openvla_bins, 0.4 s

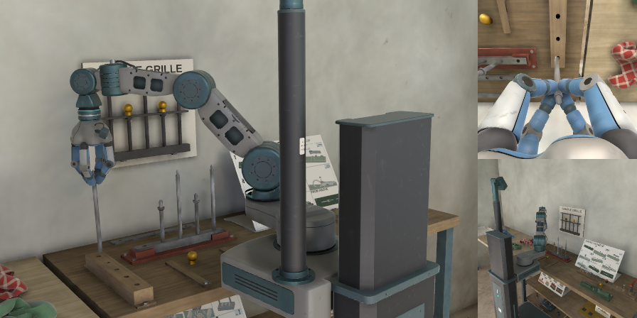R -391 52 1577, 2 98 19, -98 -1 18, 5, tips 0 -12 156, 14 0 157, 0 12 157, -10 0 157. Base. Camera 600, -2 -98 -19

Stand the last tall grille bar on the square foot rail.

173 110 158 128 128 128 0 128 128 128 128 128 128 128 128 128 128 128 128 128 128 128
